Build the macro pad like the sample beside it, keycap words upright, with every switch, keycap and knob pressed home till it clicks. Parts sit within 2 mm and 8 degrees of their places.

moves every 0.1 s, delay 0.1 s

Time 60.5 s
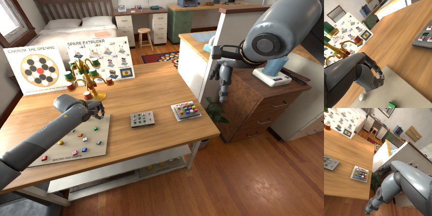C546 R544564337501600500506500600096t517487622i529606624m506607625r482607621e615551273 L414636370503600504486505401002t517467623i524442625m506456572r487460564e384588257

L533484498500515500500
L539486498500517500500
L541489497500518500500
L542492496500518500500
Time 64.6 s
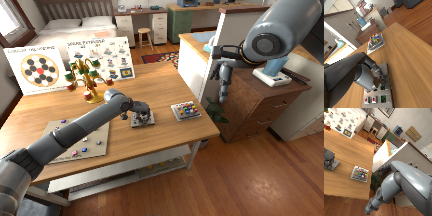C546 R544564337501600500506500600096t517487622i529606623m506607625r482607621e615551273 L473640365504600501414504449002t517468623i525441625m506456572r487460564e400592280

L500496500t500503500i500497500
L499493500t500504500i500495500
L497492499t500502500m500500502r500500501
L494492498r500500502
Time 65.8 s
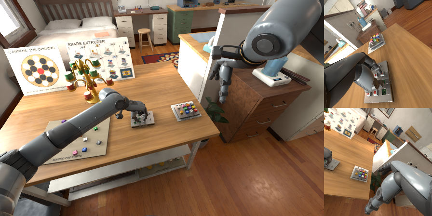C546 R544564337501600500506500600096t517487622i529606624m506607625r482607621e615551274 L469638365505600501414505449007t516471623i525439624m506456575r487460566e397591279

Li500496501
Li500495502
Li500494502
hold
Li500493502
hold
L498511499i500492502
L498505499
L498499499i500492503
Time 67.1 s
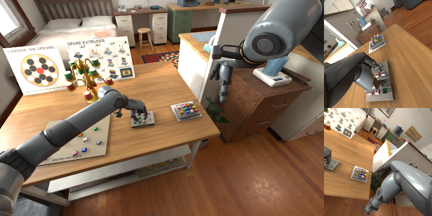C546 R544564337501600500506500600096t517487622i529606624m506607625r482607621e615550273 L468634363504600500414503449011t516471623i525431627m506456575r487460566e395589278

L465485490500487500500
L453489487500483500500
L448493486500482500500
L449495486500482500500
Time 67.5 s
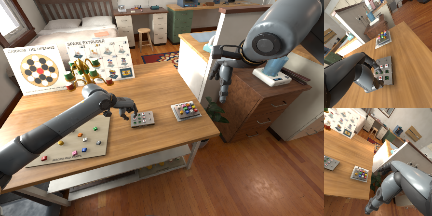C546 R544564337501600500506500600096t517487622i529606623m506607625r482607621e615551273 L451628359504600501427504432009t516471623i525435625m506456575r487460566e383584264

L450496486500481500500e478480463
L449498485500481501500
L449499485500482501500
L449500485500482500500
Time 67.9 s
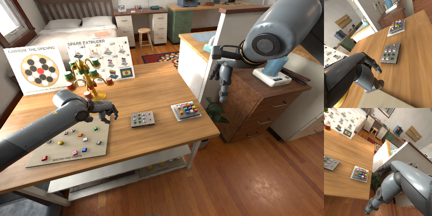C546 R544565337501600500506500600096t517487622i529606624m506607625r482607621e615551273 L429627352504600502449504414009t516471623i525435625m506456575r487460566e375575248

L449501486500481500500
L449502486500481501500
L449502485500482501500
L449503485500482501500
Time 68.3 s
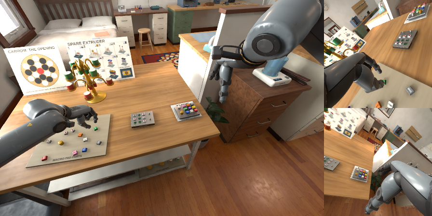C546 R544565337501600500506500600096t517487622i529606623m506607625r482607621e615551273 L407627346503600503475504403009t516471623i525435625m506456575r487460566e373570233

L449504485500481501500
L449504485500481501500
L449505485500481501500
L450507485500481501500
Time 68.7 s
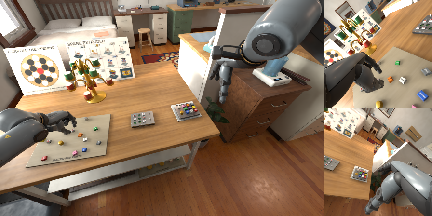C546 R544565337501600500506500600096t517487622i529606623m506607625r482607621e615551273 L384628339502600505503505400009t516471623i525435625m506456575r487460566e375573222

L450509485500482500500
L451510486500482500500
L460512489500485501500
L471514491500489501500
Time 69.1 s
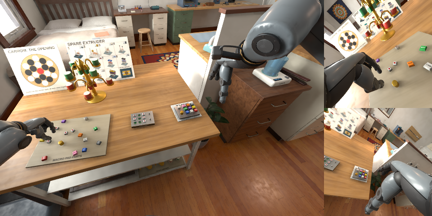C546 R544564337501600500506500600096t517487622i529606623m506607625r482607621e615551273 L362632333501600505531505405009t516471623i525435625m506456575r487460566e377577217

L485513495
L496511499
L501507501
hold
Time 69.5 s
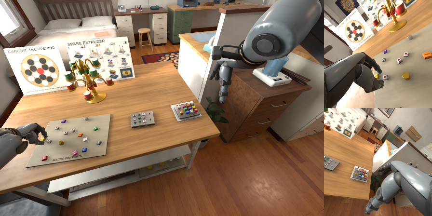C546 R544565337501600500506500600096t517487622i529606623m506607625r482607621e615551273 L357638332500600505537505407009t516471623i525435625m506456575r487460566e378579217

hold
hold
hold
L501505503
L501509505500501500500
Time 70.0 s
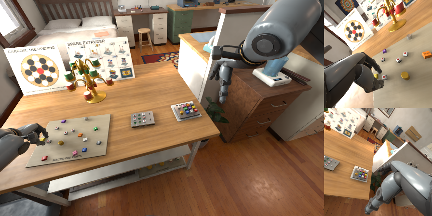C546 R544564337501600500506500600096t517487622i529606624m506607625r482607621e615551274 L357639332500600505537505407009t516471623i525435625m506456575r487460566e378580218

L501511504
L501510502
L500507500
L500502500
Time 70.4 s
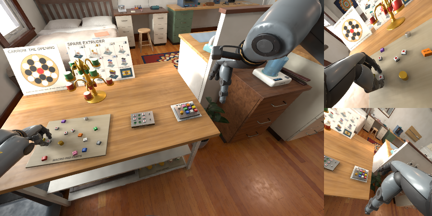C546 R544565337501600500506500600096t517487622i529606623m506607625r482607621e615551273 L357643333500600505536505407009t517471623i525435625m506456575r487460566e379582219

hold
Lt500501500
Lt501499500i500502500
L500499500t500497500i499504500
L500498500
L500498500t500497500i499505500
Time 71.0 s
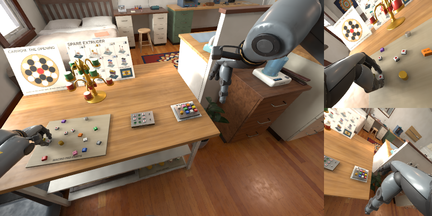C546 R544565337501600500506500600096t517487622i529606624m506607625r482607621e615551273 L357642333500600505536505407006t517469623i525438625m506456575r487460566e379582219

Lt500497500i499505500
Li499505500
Lt500499501
Lt501499500i500502499m500500499r500500499
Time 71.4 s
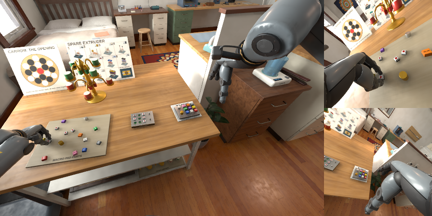C546 R544565337501600500506500600096t517487622i529606623m506607625r482607621e615551273 L357642333500600505536505407002t516467623i524443625m506456575r487460566e379582219

Lm500500498
L500497500t501496499i500503499r500500498
L501493500t500496499m500500498
L507488502500503500500
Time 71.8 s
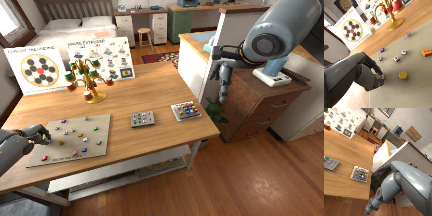C546 R544565337501600500506500600096t517487622i529606623m506607625r482607621e615551273 L357641333500600505536505407001t517467624i524443625m506456573r487460565e379581219

L515485504500506500500
L527484508500511500500
L538485511500515500500e493486506
L544487513500518500500
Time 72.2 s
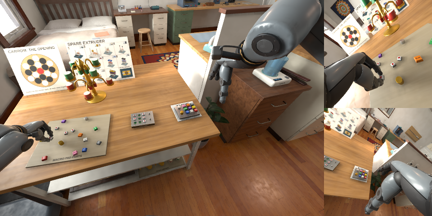C546 R544564337501600500506500600096t517487622i529606624m506607625r482607621e615551274 L366635336501600505524505403001t516467623i524443625m506456572r487460564e376576220

L547490514499519500500
L548493514500518500500
L548494514500518499500
L547495514500519499500
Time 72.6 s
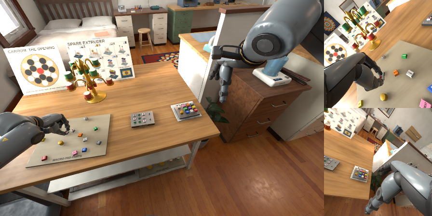C546 R544564337501600500506500600096t517487622i529606623m506607625r482607621e615551273 L387631342501600505497505400001t516467623i524443625m506456572r487460564e374573227

L548495514500519499500
L548496514500519499500
L548497514500519500500
L548498513500519500500
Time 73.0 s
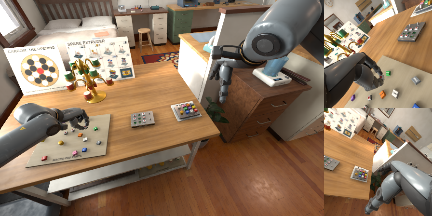C546 R544564337501600500506500600096t517487622i529606624m506607625r482607621e615551273 L408629348503600504468504405001t516467623i524443625m506456572r487460564e373572239

L548498513500519499500
L548499514500519499500
L548500514500519499500
L548501514500518499500
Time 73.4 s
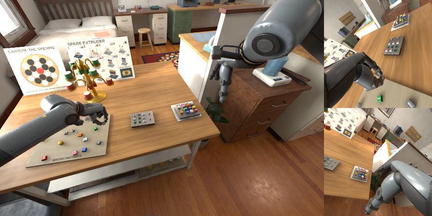C546 R544564337501600500506500600096t517487622i529606624m506607625r482607621e615551274 L429629354503600503442504419001t516467623i524443625m506456572r487460564e377577254

L548501513500518499500
L548502513500519499500
L547504513500518499500
L539508511501515500500
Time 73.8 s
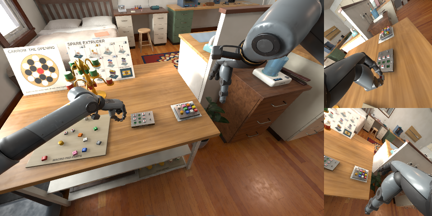C546 R544564337501600500506500600096t517487622i529606623m506607625r482607621e615551273 L450630360505600501422504438001t516467623i524443625m506456572r487460564e386583270

L529511508501511500500
L516511503500506500500
L505510500
L500506500
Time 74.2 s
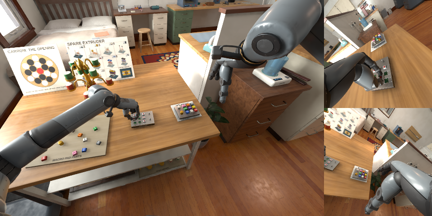C546 R544564337501600500506500600096t517487622i529606623m506607625r482607621e615551273 L461634363504600501414504450001t516467623i524443625m506456572r487460564e391587275

L499502500
hold
hold
hold
hold
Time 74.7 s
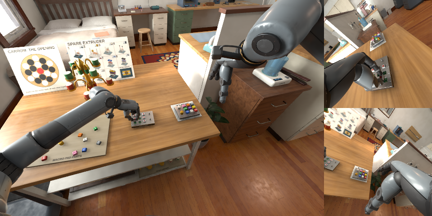C546 R544564337501600500506500600096t517487622i529606624m506607625r482607621e615551273 L461635363505600501414504450001t516467623i524443625m506456572r487460564e391587275

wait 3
L499506498501497500500
L499512497501495500500
L500511498500496500500
L501506501
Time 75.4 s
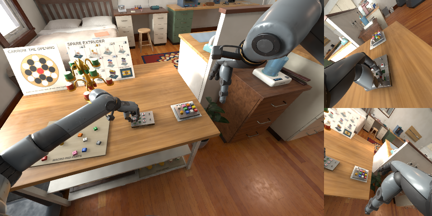C546 R544564337501600500506500600096t517487622i529606624m506607625r482607621e615551273 L460638362505600502416505446001t516467623i524443625m506456572r487460564e391588273

L501504502
L501503502
hold
L500501499
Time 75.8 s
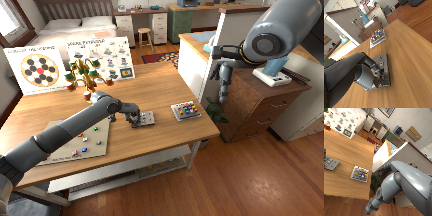C546 R544564337501600500506500600096t517487622i529606624m506607625r482607621e615551273 L461640363504600502417505445001t516467623i524443625m506456572r487460564e392589274

hold
hold
hold
hold
